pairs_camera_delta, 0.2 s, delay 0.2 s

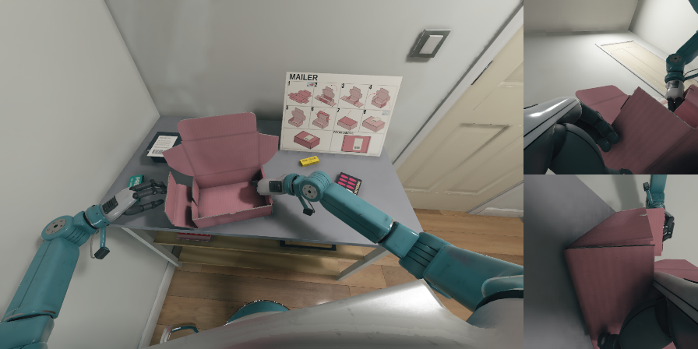R 8 38 684, -18 -7 98, -98 4 -18, 4, tips 12 37 122, 20 55 123, 5 58 123. L -305 66 575, 62 -6 78, -50 74 45, 35, tips 15 -22 124, 21 -72 125, 4 -72 125. Base. Camera 582, 0 -62 -78

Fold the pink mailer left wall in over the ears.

R: position x=+1 y=+13 z=+14 rotation rx=+1.6 ry=+0.3 rz=-0.6 grip=-4 thumb thumb_x=+5 thumb_y=+15 thumb_z=-5 index index_x=+0 index_y=-8 index_z=-3 middle middle_x=+0 middle_y=-3 middle_z=-1 | L: position x=+48 y=-14 z=+14 rotation rx=-0.9 ry=+2.0 rz=+4.1 grip=+1 thumb thumb_x=+0 thumb_y=+1 thumb_z=+0 index index_x=+0 index_y=-1 index_z=+0 middle middle_x=+0 middle_y=+0 middle_z=+0 | base forward=+0 left=+0 turn_left=+0.0
